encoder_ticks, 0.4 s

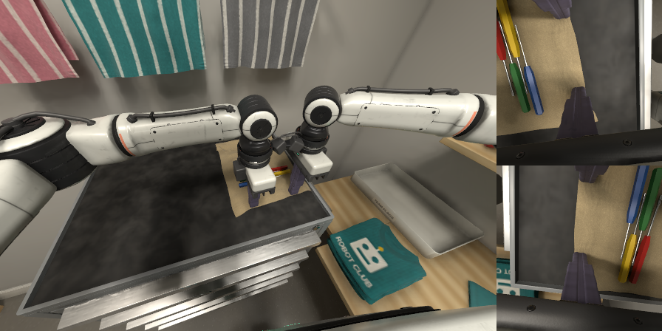R joints 97 46 -97 111 93 -86 -34, 426 -186 974, 0 0 -100, 99 14 0, 0. L joints 89 3 -88 89 89 -91 5, 401 -61 974, 1 -1 -100, -99 -15 0, 0. Torso joints 403. Base. Head -8 45. Camera 150 -11 1374, 70 -10 -71, -14 -99 0
3147,2569,943,3309,3110,1071,1666,0,3062,2084,1045,3065,3059,1008,2101,0,403,0,0,2048,1957,2561

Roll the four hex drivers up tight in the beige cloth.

3145,2599,946,3394,3106,1068,1719,0,3057,2090,1046,3136,3059,1004,2165,3,402,0,0,2048,1957,2559
